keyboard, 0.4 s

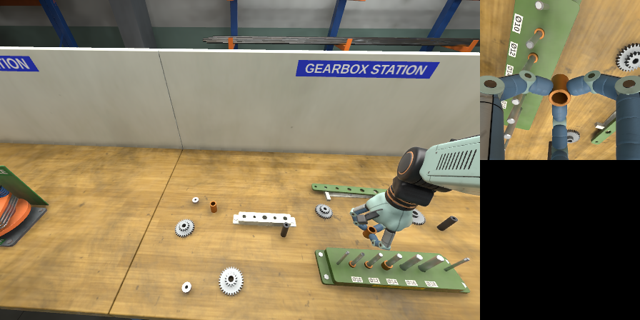R 367 507 262, 0 100 0, 20 0 98, 18, tips 0 -17 131, 15 8 131, -15 8 131. Base. Camera 646, 0 66 75, 100 0 0

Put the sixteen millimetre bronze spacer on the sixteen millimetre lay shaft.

> d29 r8 s13 q16 x15
